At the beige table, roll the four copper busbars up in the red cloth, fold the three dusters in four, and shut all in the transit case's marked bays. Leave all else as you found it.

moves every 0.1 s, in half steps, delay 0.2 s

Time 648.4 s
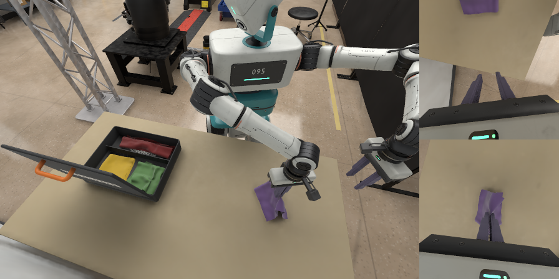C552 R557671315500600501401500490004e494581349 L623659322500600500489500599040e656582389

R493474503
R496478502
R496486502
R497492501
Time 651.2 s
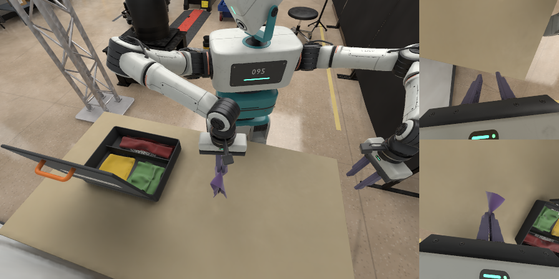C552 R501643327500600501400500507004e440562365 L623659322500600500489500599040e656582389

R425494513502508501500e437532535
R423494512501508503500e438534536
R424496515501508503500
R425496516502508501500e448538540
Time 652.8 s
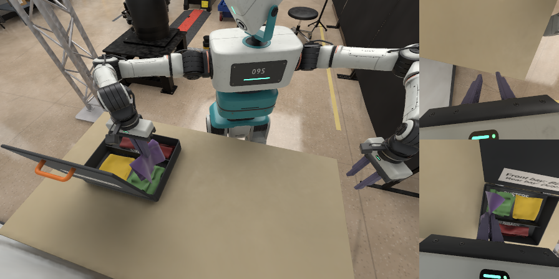C552 R433641341500600501403500524004e400594404 L623659322500600500489500599040e656582389

R424502517
R426504518502502501500
R426504518
R426504518501502503500e496512524
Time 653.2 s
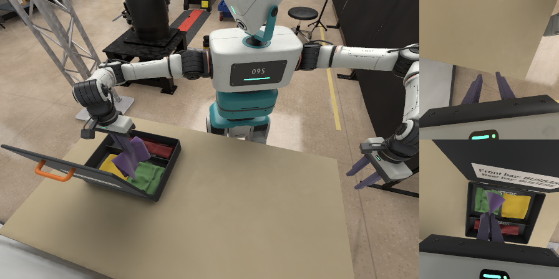C552 R416642345500600500403500526004e399603411 L623659322500600500489500599040e656582389

R426504518e497504527
R425504520e499504521
R423504519e499504516
R420508520
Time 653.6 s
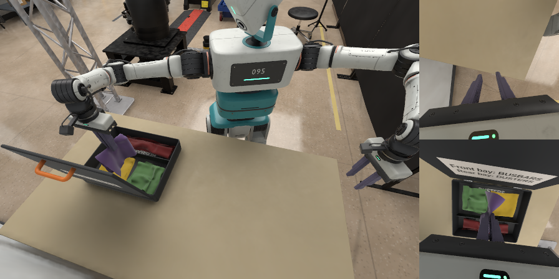C552 R400643350500600501404500527004e398606417 L623659322500600500489500599040e656582389

R420512520
R424514522
R427516519
R437522516
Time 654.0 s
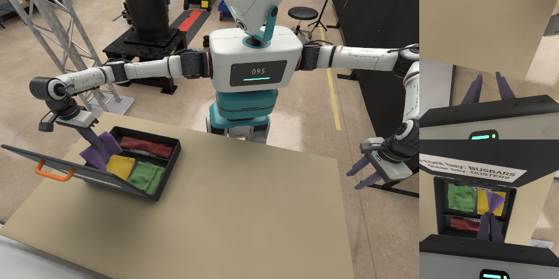C552 R384644354500600501404500527004e398607421 L623659322500600500489500599040e656582389

R449528512
R461536508
R471540507
R482532505
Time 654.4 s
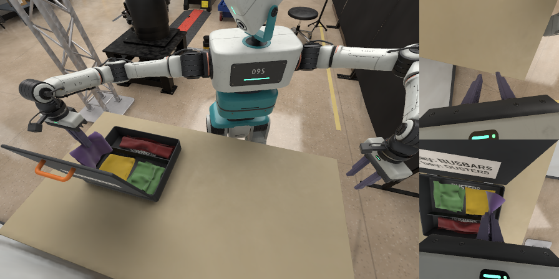C552 R369650358500600501404500527004e398608422 L623659322500600500489500599040e656582389

R492520502
R497510501
hold
hold
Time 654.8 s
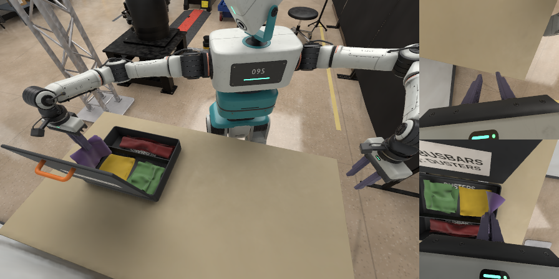C552 R366656359499600501404499527004e398608424 L623659322500600500489500599040e656582389

hold
hold
hold
hold
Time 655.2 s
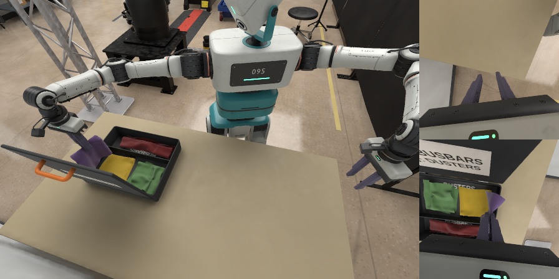C552 R366657359499600501404499527004e398608424 L623659322500600500489500599040e656582389

hold
hold
R500502500
R500506500
R501512498
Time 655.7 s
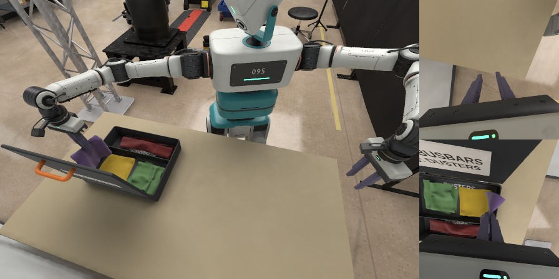C552 R366657359499600501404499527004e398608424 L623659322500600500489500599040e656582389

R503518499
R506522499e501510506
R508526498501502503500e501512506
R509524497
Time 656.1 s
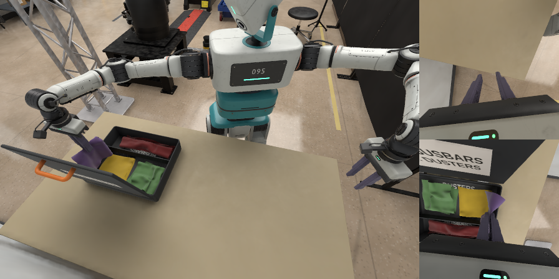C552 R366659359499600501404499527004e398608424 L623659322500600500489500599040e656582389

R511522498
R514520497501500503500
R518516495
R522514495502500504500
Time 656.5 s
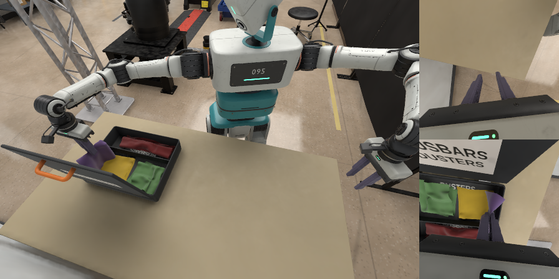C552 R368664359498600501404498527004e399610426 L623659322500600500489500599040e656582389

R523514494501500506500
R524514492501500506500
R526514493501500506500
R526514493501500506500
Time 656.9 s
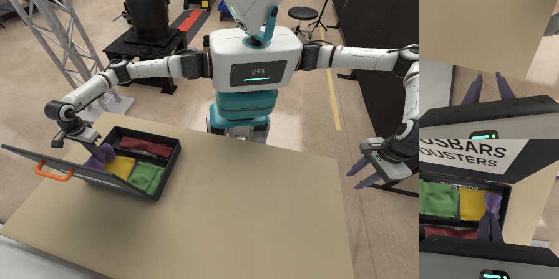C552 R373668357494600502404494527004e399610427 L623659322500600500489500599040e656582389

R525516495501502506500
R523516494501500506500
R520516494501500506500
R520518494502500508500
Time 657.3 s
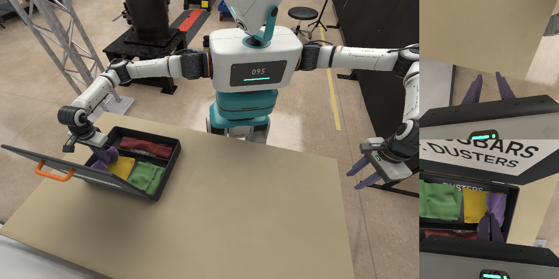C552 R378671356490599504404489527004e399610427 L623659322500600500489500599040e656582389

R520518494502500508500
R520518494502500508500
R518518495503500509500
R518516495502500511500
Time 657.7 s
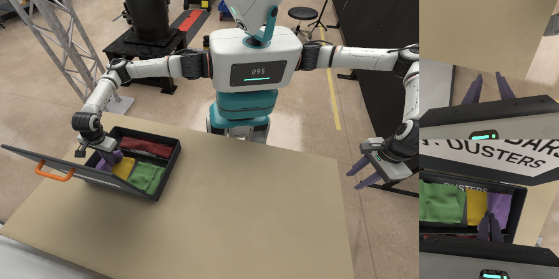C552 R383675354484599505405483527004e399609426 L623659322500600500489500599040e656582389

R520516494502500511500
R520518494502500511500
R518518495503500509500
R518518495502500511500
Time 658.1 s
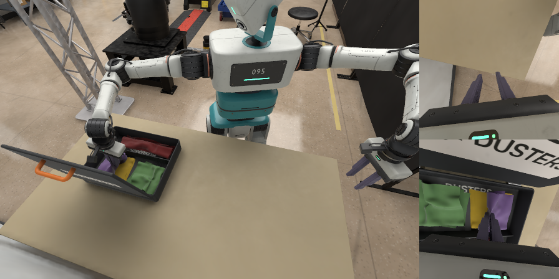C552 R387679353476597507407475526004e398608423 L623659322500600500489500599040e656582389

R519518496502500511500
R518516495504500512500
R517516497504500512500
R515512495502500511500
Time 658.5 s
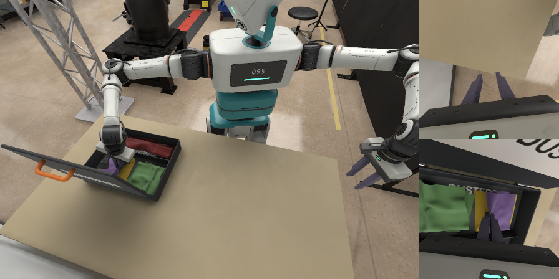C552 R391683352469595509409468526004e398606418 L623659322500600500489500599040e656582389

R512510496502500508500
R508508498501500506500
R506504499501500503500
hold
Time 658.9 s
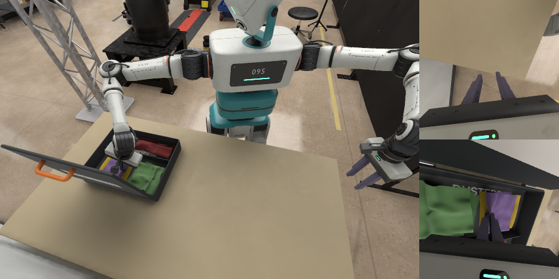C552 R395686351460591511412459524004e399604412 L623659322500600500489500599040e656582389

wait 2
R500500500500500500510
R500500500500500500505
R500500500500502500513
R503498499
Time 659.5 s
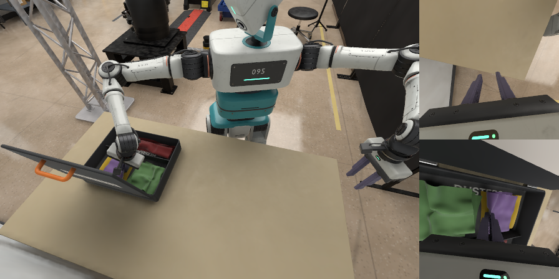C552 R395687351459591512413458524004e399604411 L623659322500600500489500599040e656582389

R507494497499500497500
R512488496499498494500
R517484497498500489500
R520484494495500482500
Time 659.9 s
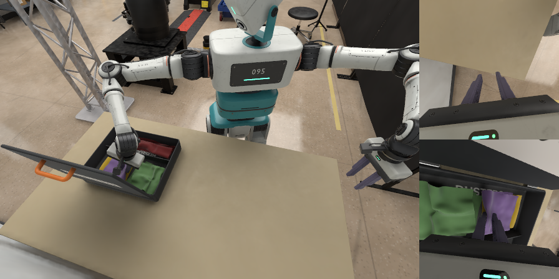C552 R396686351461591512412459525017e399604411 L623659322500600500489500599040e656582389

R519484493493500478500
R520484494493500474500
R517482497494500477500
R509480497495500482500
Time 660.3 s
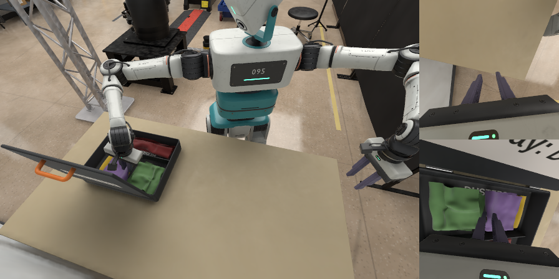C552 R401682349474596508407473526017e398605415 L623659322500600500489500599040e656582389

R506478499497500486503
R503478499498500489500
R503478499498500492504
R503478499500500493500
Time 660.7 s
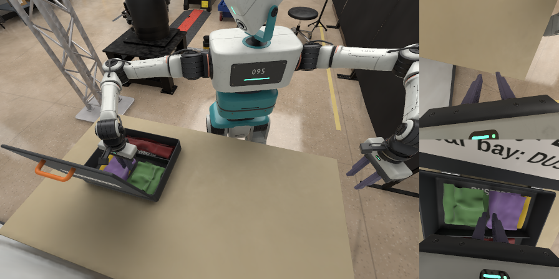C552 R403677349487599504405486527017e398606420 L623659322500600500489500599040e656582389

R500478500500500493503
R499478502499502494500
R496478502499500494503
R495478504499500494500
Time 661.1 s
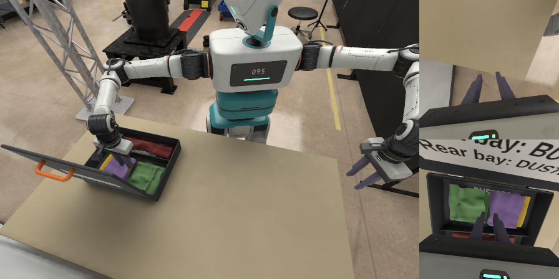C552 R403672349493600503404492527024e398607421 L623659322500600500489500599040e656582389

R493480503
R493486503
R496490502498500499503
R497492501
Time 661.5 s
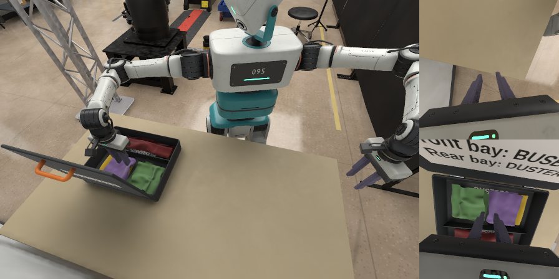C552 R402668349496600502404495527027e398607423 L623659322500600500489500599040e656582389

R497496501
hold
hold
R501494503500498500500
R501486506500494500500
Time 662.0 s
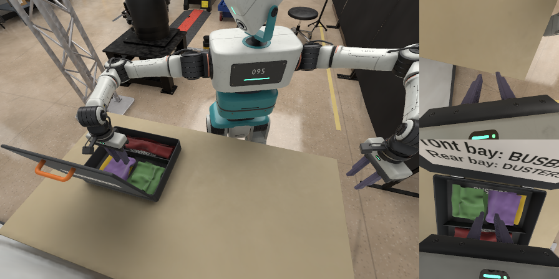C552 R401666350496600501404496527030e398607423 L623659322500600500489500599040e656582389

R500476507502488501500e501508503
R501466510501484503500
R501456513499480502500
R501448517501474503500
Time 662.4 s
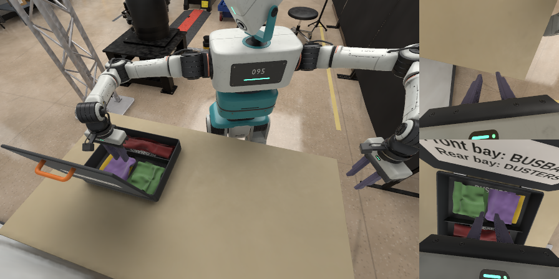C552 R401663351496600501403496522030e398608424 L623659322500600500489500599040e656582389

R499446516501472503500
R500446512501472503500
R499450504501472506500
R500454500501472506500e498482489
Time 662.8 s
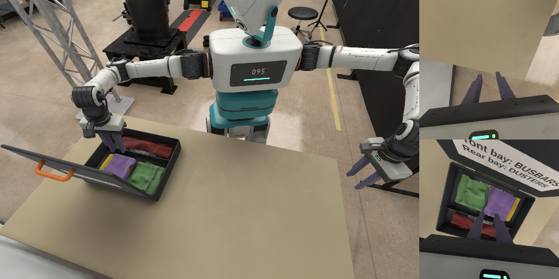C552 R402651354493600499400493501030e398609425 L623659322500600500489500599040e656582389

R498458499501472506500e498480492
R500462500502472508500e497480493
R501464498502472508500e499474497 Le500500500
R501464498502472508500e499470497 Le500500500
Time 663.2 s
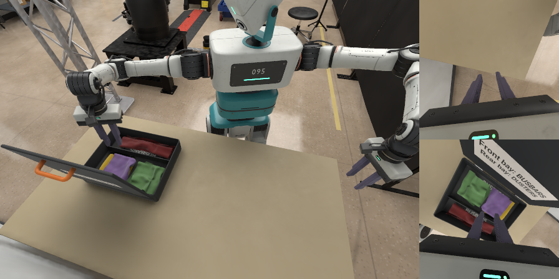C552 R401641354489599498403489480030e398606424 L623659322500600500489500599040e656582389

R502464497502472508500e501470498 Le500500500
R502466497502474508500e501470498 Le500500500
R502468497502474511500e503470499
R502466497502474511500e503470499
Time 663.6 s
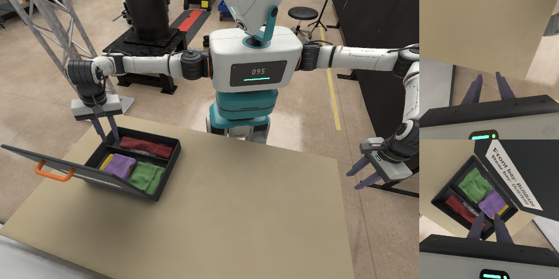C552 R402633354483599496410483459030e398600423 L623659322500600500489500599040e656582389

R502464497502474511500e503466502
R501464498504474512500e506460499
R501462496506476513500e506460494
R501458491506476513500e508460488
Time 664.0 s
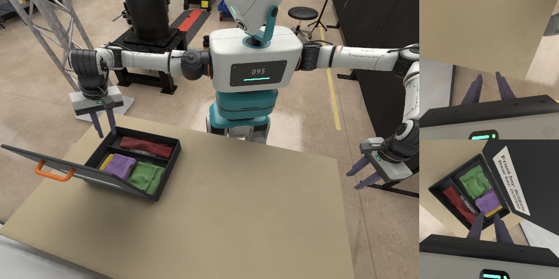C552 R402626353477597494421477443030e399593423 L623659322500600500489500599040e656582389

R503456485506476516500e510452488
R501454479507478519500e518434488
R501452469508478520500e530410491
R499450461508478520500e544394491
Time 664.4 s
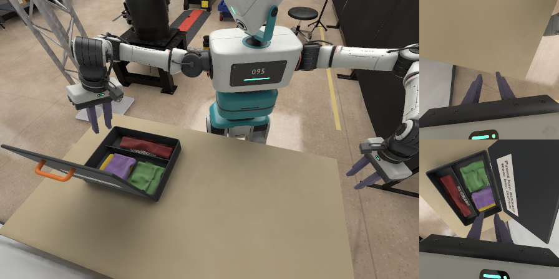C552 R402616351465594494438472427030e400583421 L623659322500600500489500599040e656582389

R498452456508480520500e555396486
R495456453510482518500e559406479
R491460451509482515500e556426472
R488464449509484515500
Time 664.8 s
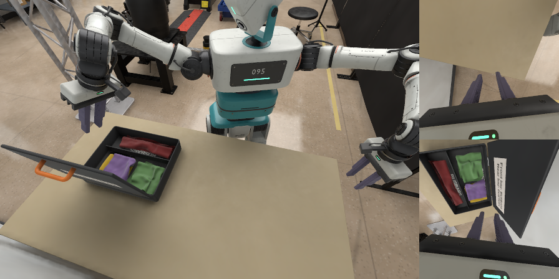C552 R402605342452588494455470416030e410561417 L623659322500600500489500599040e656582389

R481468442511486512500
R476470431512488510500e529486433
R477476423512490508500e534494422
R476484420513492506497
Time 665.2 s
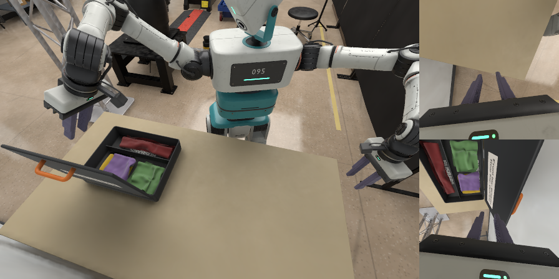C552 R399597330444583496468474409030e421549408 L623659322500600500489500599040e656582389

R473498425512494503500
R470508433513496502495
R470518447512498500500
R473522461510500499500
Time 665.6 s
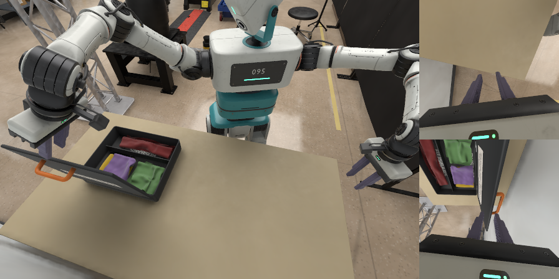C552 R394595313442581502473484405026e430549388 L623659322500600500489500599040e656582389

R479518477507500500500
R488512485504500501500
R494504494
hold
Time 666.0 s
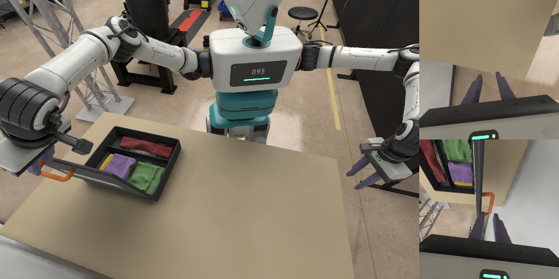C552 R389599305443582509474492404025e436555374 L623659322500600500489500599040e656582389

hold
hold
R498504499501500496500
R499508497501500491500
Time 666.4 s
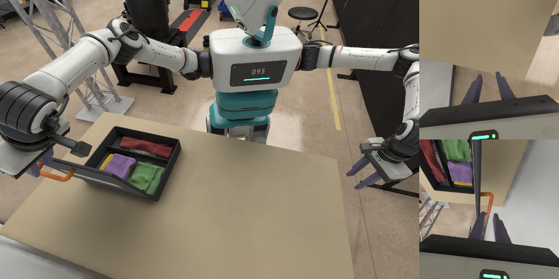C552 R388600305443581509474492404025e437556372 L623659322500600500489500599040e656582389

R501514498498500484500
R501518498497500479500
R502524497498498475500
R502528497496498473500
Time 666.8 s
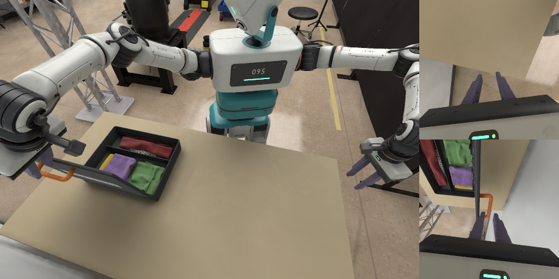C552 R389602305450586508473494404025e436557371 L623659322500600500489500599040e656582389

R499530497496500481500
R496530499498500489500
R493528500
R493526500
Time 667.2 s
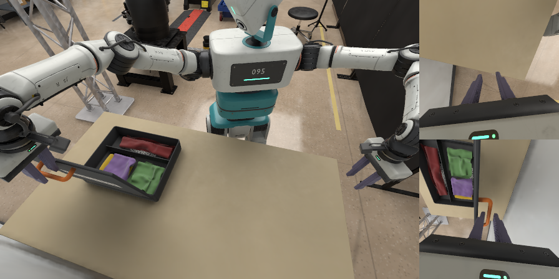C552 R389608304465594506473496404025e433562370 L623659322500600500489500599040e656582389

R493522500500500500500
R492516502
R494512501
R497508501
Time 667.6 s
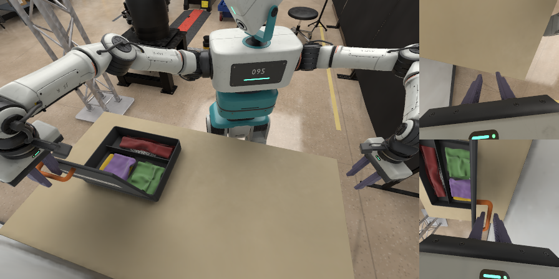C552 R387613304466594506473496404025e431563371 L623659322500600500489500599040e656582389

hold
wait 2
R500500500500500500497
hold
hold
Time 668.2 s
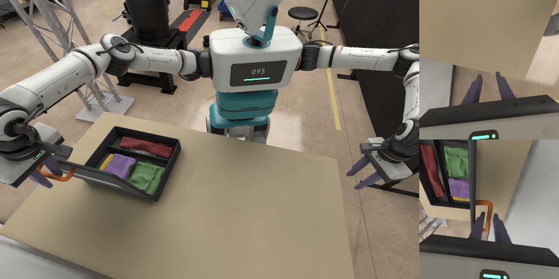C552 R386615304466594506473496404025e430564372 L623659322500600500489500599040e656582389

hold
R500500500500500500497
hold
R500500500500500500497
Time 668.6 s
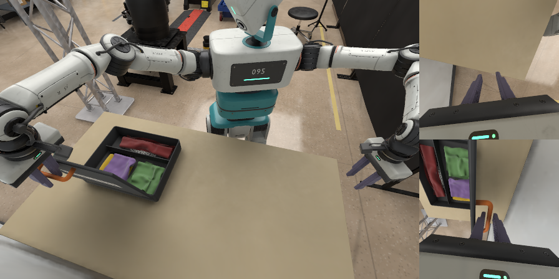C552 R386615304466594506473496404019e430564372 L623659322500600500489500599040e656582389

hold
R500500500500500500497
hold
R499500497500500500497
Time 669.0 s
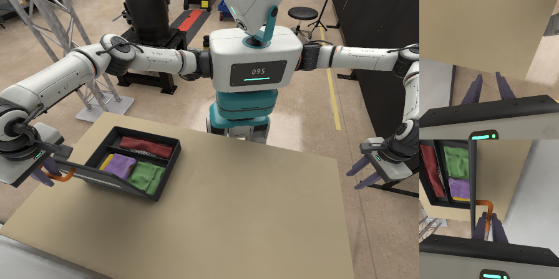C552 R386615305466594506473496404013e430564372 L623659322500600500489500599040e656582389

hold
hold
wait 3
R500498500497498498500
R502496504494498494500
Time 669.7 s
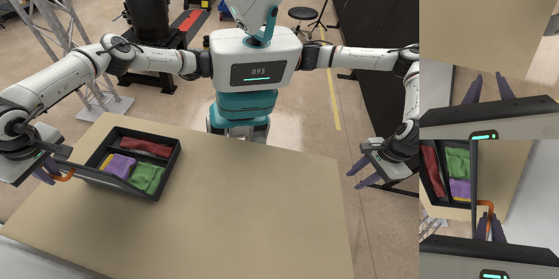C552 R387615305466594506473497404012e430564372 L623659322500600500489500599040e656582389

R504494512494500494500
R505492518492500495500
R506490523490498493500
R507490529489498491500
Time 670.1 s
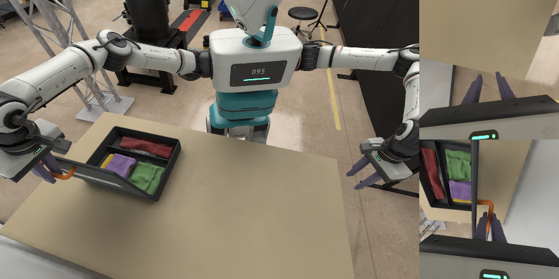C552 R387614306469595503473494404012e427562375 L623659322500600500489500599040e656582389

R509490534489498488500
R511490538489498488500
R512490544487498487500e450522573
R515490550485496486500
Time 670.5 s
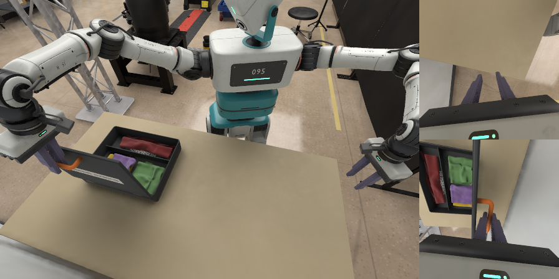C552 R389612313476597494473487405012e419561388 L623659322500600500489500599040e656582389

R516492556487496487500
R515494560490498489500
R517498561494498491500
R516500563497498491500e473548552
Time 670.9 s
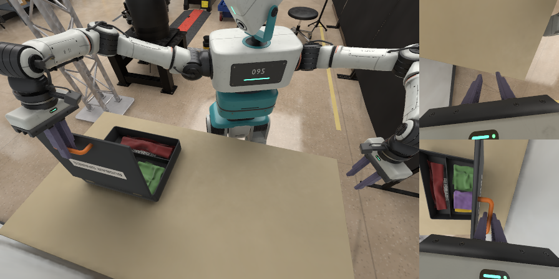C552 R392611322484598484473481406012e408567405 L623659322500600500489500599040e656582389

R518502564501498491500e484530550
R518506564503498492500e490520551
R518510564504498493500e498502558
R518514564e508478565
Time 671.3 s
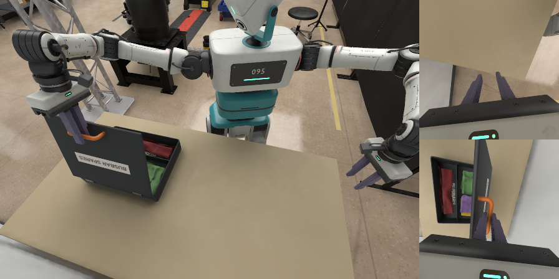C552 R396612335491598480473478406012e402579416 L623659322500600500489500599040e656582389

R516516563507500497500e516466570
R517520561507500497500e519470563
R517524559508500498500e515484553
R515526558509500497500
